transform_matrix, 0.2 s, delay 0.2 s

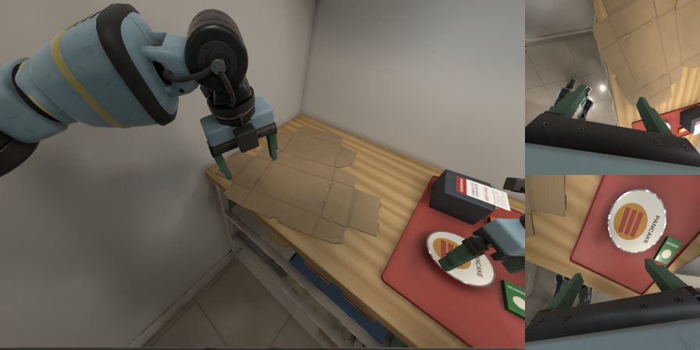R 316 -406 125, 0 1 -100, -3 -100 -1, 110. L 478 25 234, 14 -15 -98, 38 -91 19, 91. Base. Head 0 45. Camera 181 0 495, 71 0 -71, 0 -100 0
right matrix: 1.000 -0.030 0.003 0.316 -0.030 -1.000 0.005 -0.406 0.003 -0.005 -1.000 0.125; gripper: 0.110
left matrix: 0.917 0.375 0.136 0.478 0.393 -0.908 -0.147 0.025 0.068 0.188 -0.980 0.234; gripper: 0.091
base: 0.000 0.000 0.000
head: 0.001 0.785

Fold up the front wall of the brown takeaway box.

right matrix: 0.998 -0.060 0.004 0.351 -0.060 -0.998 0.006 -0.367 0.004 -0.006 -1.000 0.099
left matrix: 0.855 0.481 0.192 0.484 0.513 -0.839 -0.183 0.026 0.073 0.255 -0.964 0.211; gripper: 0.087
